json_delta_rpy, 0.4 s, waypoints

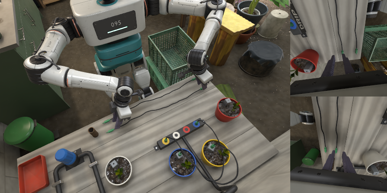R 489 -170 85, 3 -36 -93, 100 2 3, 30. L 477 326 96, 0 36 -93, -100 -7 -3, 30. Camera 845 -121 804, -51 16 -84, 39 92 -6

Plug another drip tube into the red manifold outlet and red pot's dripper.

{"right": {"position": {"x": -8.7, "y": -22.4, "z": -30.6}, "rotation": {"roll": -3.5, "pitch": 1.4, "yaw": 1.4}}, "left": {"position": {"x": -23.5, "y": 22.7, "z": -42.7}, "rotation": {"roll": 3.3, "pitch": 1.6, "yaw": -1.2}}}
